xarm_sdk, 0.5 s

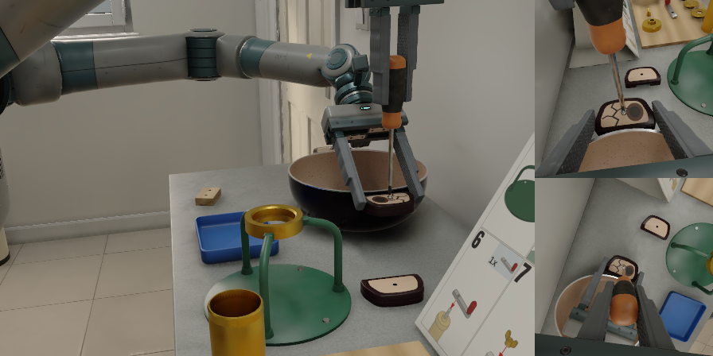R 691 -40 242, 0 -1 -100, -97 -25 0, 29. L 692 -34 86, 0 -77 -64, -100 0 0, 81. Base. Camera 378 -755 383, 17 93 -32, 98 -19 -4
right.set_servo_cartesian([691.0, -39.6, 241.8, 179.8, -0.3, -75.7])
right.set_gripper_position(190)
left.set_servo_cartesian([692.5, -34.3, 85.5, 179.7, -50.2, -89.6])
left.set_gripper_position(535)
base.move(0.0, 0.0, 0.0)

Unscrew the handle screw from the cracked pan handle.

right.set_servo_cartesian([691.6, -39.4, 235.0, 180.1, -0.3, -59.7])
right.set_gripper_position(0)
left.set_servo_cartesian([692.5, -34.2, 85.7, 179.8, -50.2, -89.7])
left.set_gripper_position(496)
